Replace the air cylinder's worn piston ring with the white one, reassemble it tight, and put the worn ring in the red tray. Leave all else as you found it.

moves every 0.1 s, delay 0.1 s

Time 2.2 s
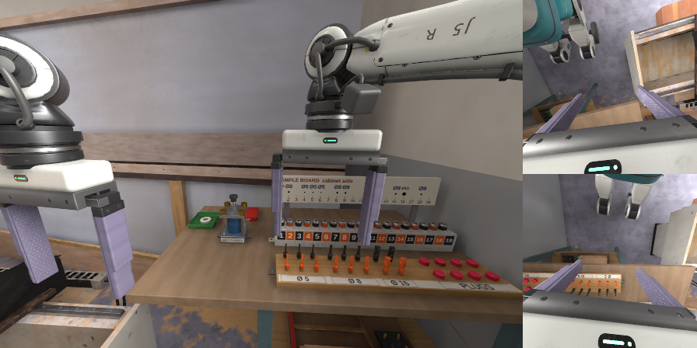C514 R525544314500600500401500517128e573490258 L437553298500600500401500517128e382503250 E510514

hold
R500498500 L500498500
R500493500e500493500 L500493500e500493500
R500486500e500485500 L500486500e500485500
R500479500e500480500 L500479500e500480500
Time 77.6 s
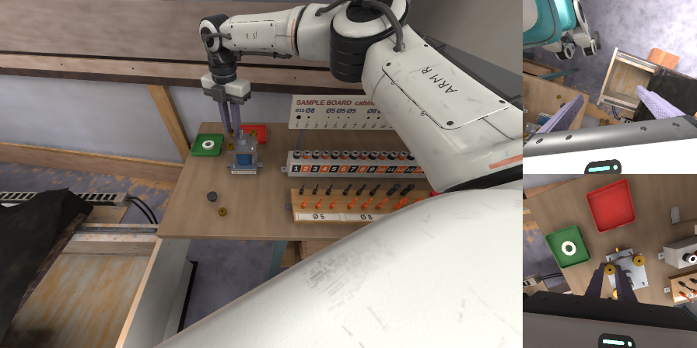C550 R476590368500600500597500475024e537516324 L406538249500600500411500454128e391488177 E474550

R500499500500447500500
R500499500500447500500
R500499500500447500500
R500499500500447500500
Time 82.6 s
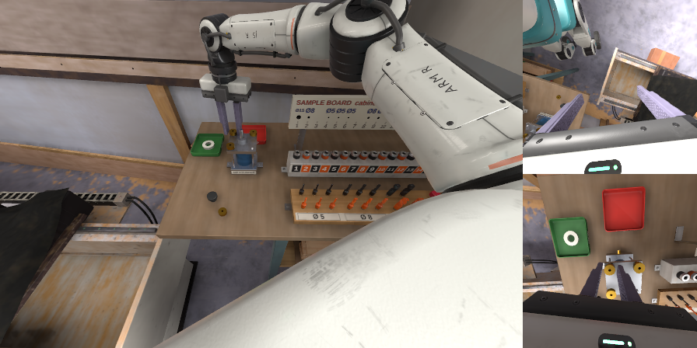C550 R476590369500600500592500460034e536515324 L406538249500600500411500454128e391488177 E474550

R500500500500554500500
R500500500500553500500
R500500500500553500500
R500500500500549500500
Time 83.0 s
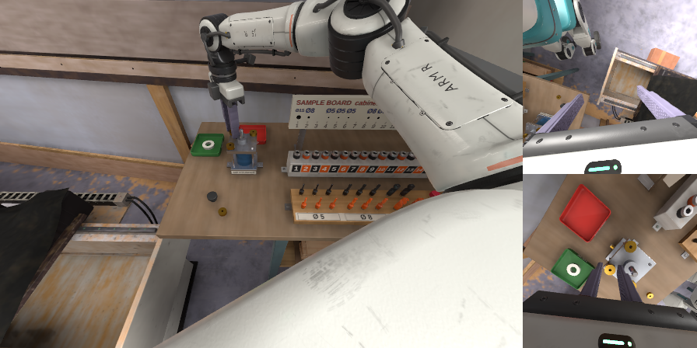C550 R476590369500600500534500406034e535514323 L406538249500600500411500454128e391488177 E474550

R500500500500531500500
hold
hold
R500500500500500500500
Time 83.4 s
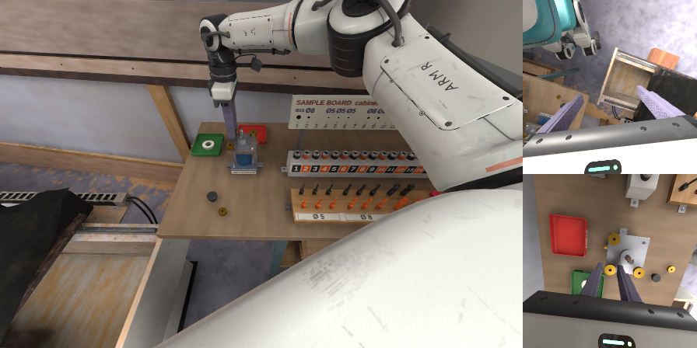C550 R476590369500600500497500400034e535513323 L406538249500600500411500454128e391488177 E474550

hold
hold
R500500500500500500466
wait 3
R500500500500496500500
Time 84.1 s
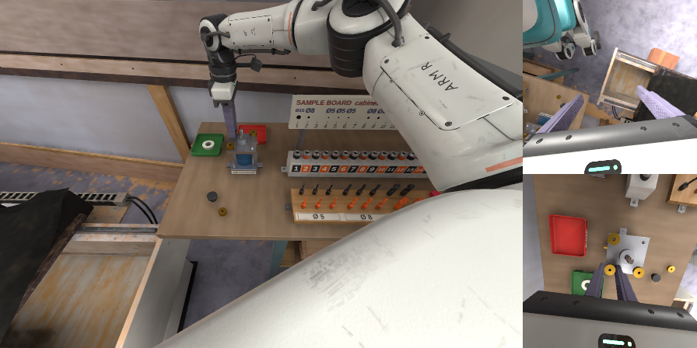C550 R476590369500600500497500400025e535513323 L406538249500600500411500454128e391488177 E474550

R500500500500477500500
R500500500500457500500
R500500500500449500500
R500499500500447500500
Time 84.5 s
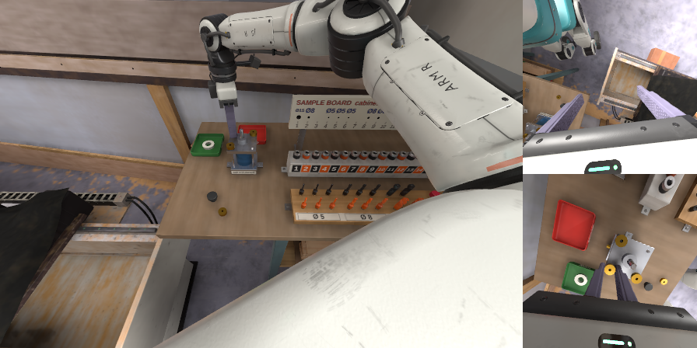C550 R476590369500600500540500408024e536515324 L406538249500600500411500454128e391488177 E474550

R500499500500447500500
R500499500500447500500e501500500
R500499500500447500500
R500499500500447500500
